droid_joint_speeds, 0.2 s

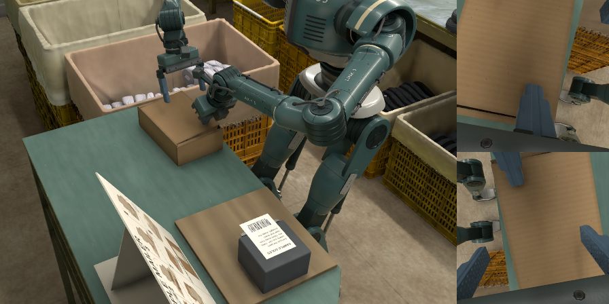R joints 91 49 -101 113 96 -65 -35, 412 -133 138, -2 30 -95, 100 10 1, 110. L joints 74 28 -93 108 76 -54 -6, 397 -38 97, 4 -51 -86, -100 -8 0, 0. Torso joints 415. Base. Camera 972 1055 966, -40 -67 -62, -87 50 2

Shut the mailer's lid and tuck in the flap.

[0.00, 0.06, 0.04, 0.00, 0.06, 0.01, -0.10, 0.00, -0.10, -0.01, -0.04, -0.06, -0.09, 0.10, -0.04, 1.00, -0.002, 0.000, 0.000, 0.00]
